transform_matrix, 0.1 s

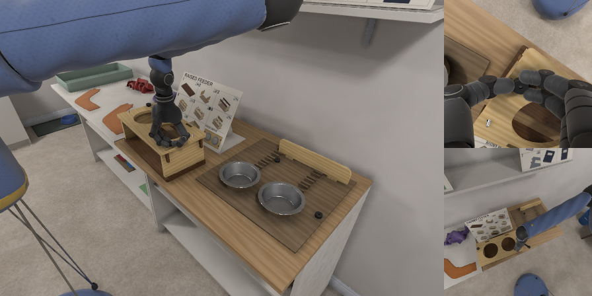R 604 -172 155, 0 0 -100, -30 95 0, 9, tips 0 -17 157, 15 10 158, -15 19 160. Base. Camera 56 -794 685, 68 48 -56, 58 -82 0
matrix: -0.954 -0.298 -0.001 0.604 -0.298 0.954 0.000 -0.172 0.001 0.000 -1.000 0.155; gripper: 0.009; thumb: 0.000 -0.017 0.157; index: 0.015 0.010 0.158; middle: -0.015 0.019 0.160
base: 0.000 0.000 0.000

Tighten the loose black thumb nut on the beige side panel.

matrix: -0.997 0.081 -0.002 0.605 0.081 0.997 0.000 -0.171 0.002 -0.001 -1.000 0.156; gripper: 0.000; thumb: 0.000 -0.005 0.150; index: 0.015 0.005 0.155; middle: -0.015 0.001 0.152
